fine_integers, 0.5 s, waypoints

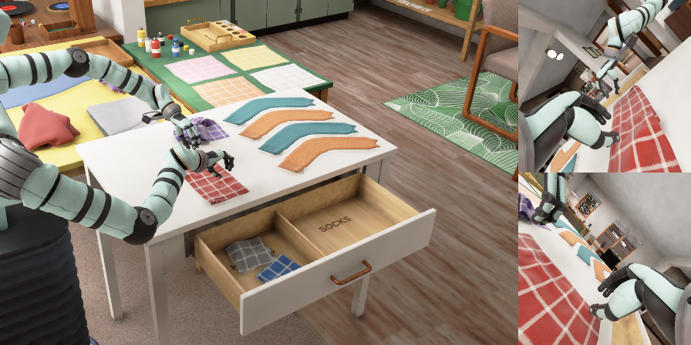R 661 -68 916, 43 7 -90, 89 15 44, 23, tips 13 21 105, 18 57 105, 4 57 105. L 638 99 926, 12 -43 -90, -24 86 -44, 23, tips 13 -21 105, 18 -57 105, 3 -57 105. Base. Camera -34 -1321 1853, 46 70 -55, 84 -54 2
66075,-6842,91648,18123,21409,4969,2290,1264,2139,10493,1795,5694,10544,370,5685,10512,63775,9936,92616,-4032,29772,-6926,2287,1264,-2136,10471,1761,-5681,10503,332,-5685,10528,0,0,0

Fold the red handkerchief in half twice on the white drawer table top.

66056,-8216,91210,17702,21729,5190,2293,1275,2140,10497,1795,5758,10539,365,5717,10510,64548,4993,91627,-7154,28633,-6868,2308,1277,-2161,10468,1759,-5677,10504,341,-5765,10484,0,-15,0
